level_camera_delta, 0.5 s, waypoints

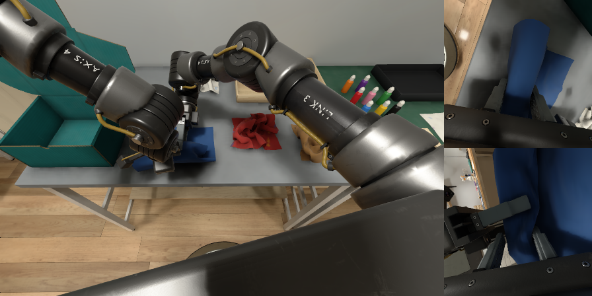R -126 459 323, -9 46 -88, -6 88 46, 47. L -172 484 303, -19 91 37, -20 -40 89, 38. Base. Head -14 55. Camera 513, 0 82 57, 100 0 0

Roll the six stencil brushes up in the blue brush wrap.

R498482534500500500499 L500500500501500501491 B500500500 E501500
